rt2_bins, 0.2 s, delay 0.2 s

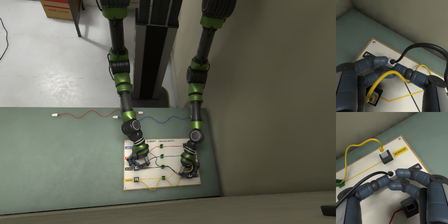R 673 -114 43, 70 -13 -70, -35 -92 -18, 2, tips 0 -11 130, 12 15 131, -12 0 127. L 733 175 43, 71 17 -69, 37 -91 16, 0, tips 0 10 129, 12 -15 132, -12 0 127. Base. Camera 844 -161 1162, -40 20 -89, 8 98 18

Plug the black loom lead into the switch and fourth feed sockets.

0 128 128 128 128 128 128 255 128 133 122 128 128 130 128 126 126 128 128 128 128 128 128 255 128 126 126 128 130 127 128 129 127 128 128 128
